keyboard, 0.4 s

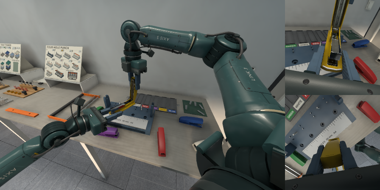R -37 208 394, 0 100 1, 70 0 -72, 31. L -116 299 317, 70 20 69, 70 0 -72, 34. Base. Camera 1341, 0 55 83, 100 0 0

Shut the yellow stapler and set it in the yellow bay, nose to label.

R> a30 f3 s29 x4 L> x14
